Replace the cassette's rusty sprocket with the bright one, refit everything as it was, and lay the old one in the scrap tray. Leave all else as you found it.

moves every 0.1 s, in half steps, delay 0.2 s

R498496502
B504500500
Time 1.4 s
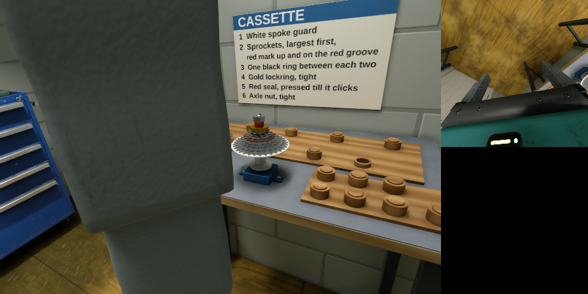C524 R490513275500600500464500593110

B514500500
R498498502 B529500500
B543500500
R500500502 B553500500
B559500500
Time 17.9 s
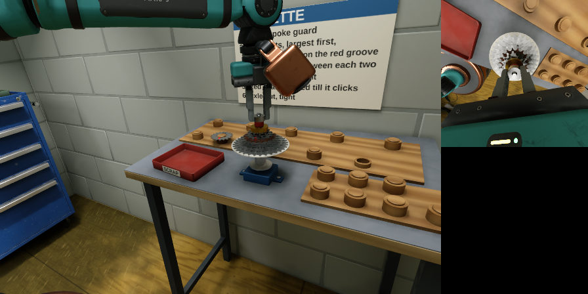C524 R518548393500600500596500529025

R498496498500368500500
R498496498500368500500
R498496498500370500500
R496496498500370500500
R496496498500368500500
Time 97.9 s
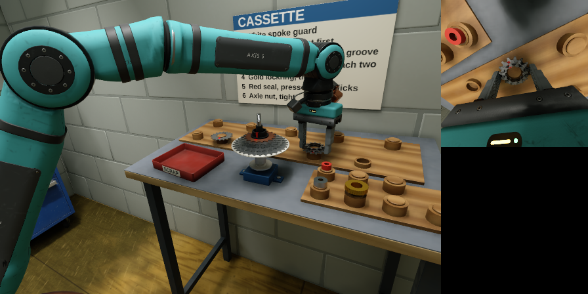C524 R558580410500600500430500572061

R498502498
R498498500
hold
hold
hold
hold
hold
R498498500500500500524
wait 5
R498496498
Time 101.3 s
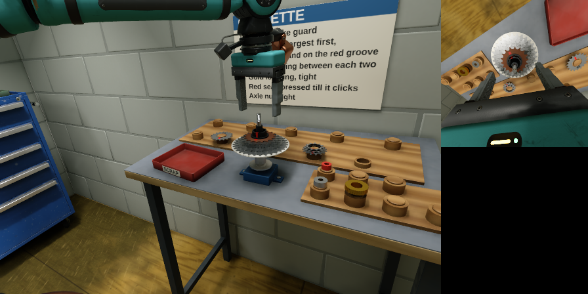C524 R518548393500600500430500572085

R498552500
R498534500
R498516500
R498506500
hold
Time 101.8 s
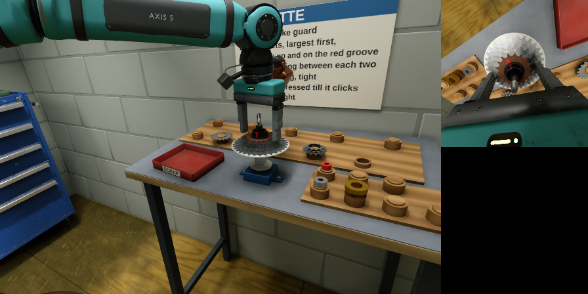C524 R518559393500600500430500572085

hold
R498496498500500500480
hold
hold
R498498500
R498496500
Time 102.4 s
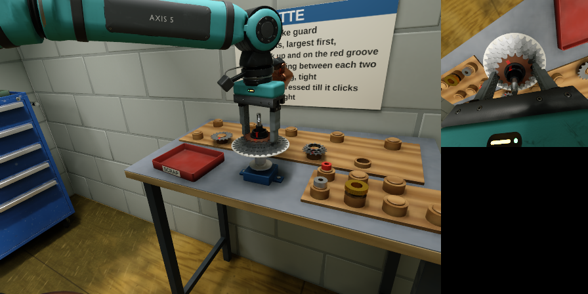C524 R518560393500600500430500572073

R498488500
R498474500
R498452500
R498432500
R498412500
R498408502
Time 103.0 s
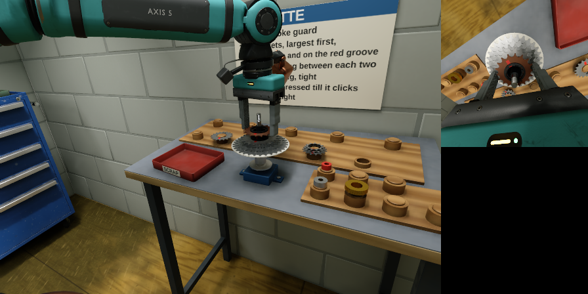C524 R518553393500600500430500572073

R497422514
R496450532
R494490564
R492528590
R490570614
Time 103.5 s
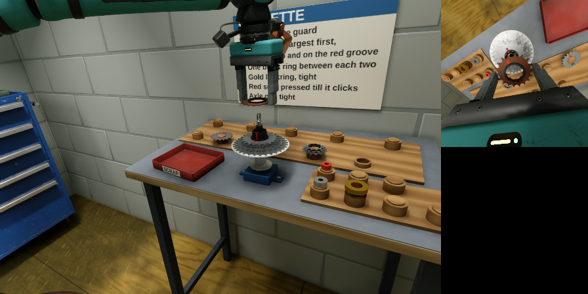C524 R517538399500600500430500572073

R490596622
R489610624
R490612616
R491606598
R493594578
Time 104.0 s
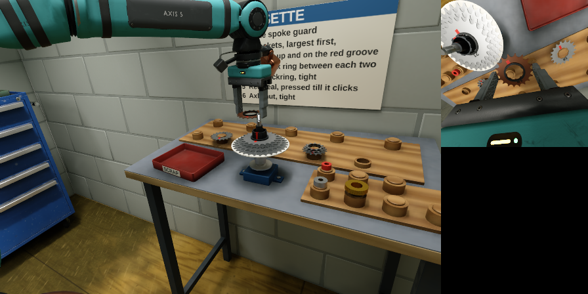C524 R516559426500600499430500572073

R494578552
R496560532
R497540514
R498522504
R500510498
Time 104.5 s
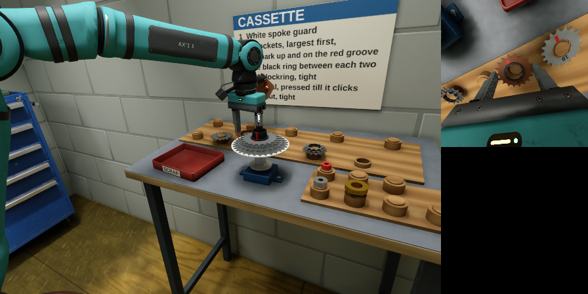C524 R515577438500600500430500572073

hold
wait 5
R498496496
hold
hold
hold
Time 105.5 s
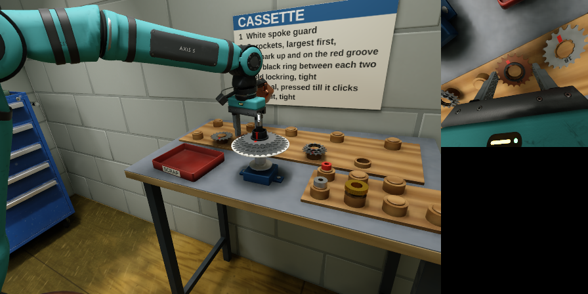C524 R515579438500600500430500572073

hold
R500500498
R500502500
R500506500
R498506500
R498504498
R498502498
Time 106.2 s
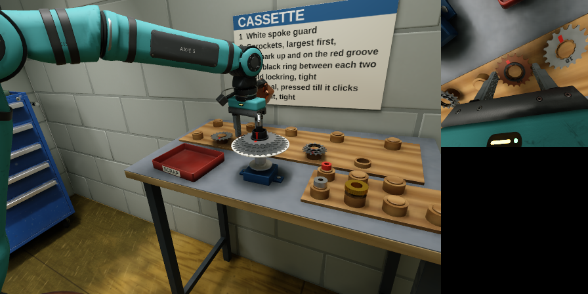C524 R515580438500600500430500572073

R498502498
hold
R500502498
hold
hold
R498498498
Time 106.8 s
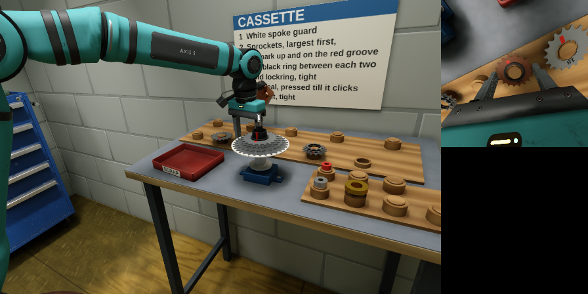C524 R515581438500600500430500572073

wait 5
R500498498500500500513
hold
hold
R498496498
R498490498
R498482498
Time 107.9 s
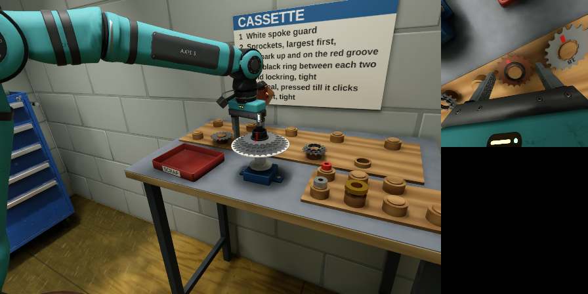C524 R515581438500600500430500572086

R494474502500498500500
R483468509500496500500
R460470523500492500500
R435480538500488500500
R420490549502486500500
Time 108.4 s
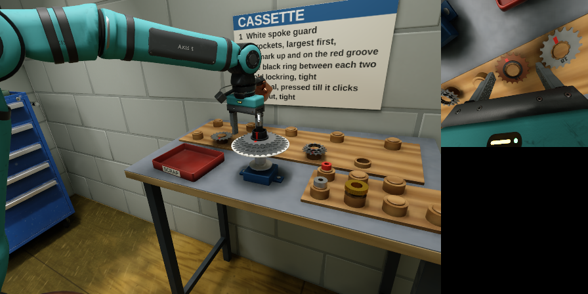C524 R512576440500600500429500570086

R418496550502486500500
R431498541500488500500
R450498529500490500500
R469502516500492500500
R488508505
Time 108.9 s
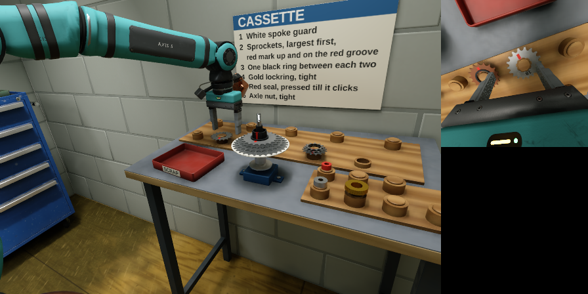C524 R496575450500600499422501562086

R496512500
hold
hold
hold
R496504502502498500500
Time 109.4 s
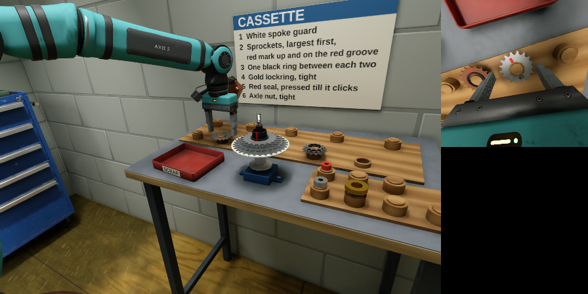C524 R495577451500600500421500561086

R494512504502496500500
R494516504
R496514500
R500508498
hold
hold
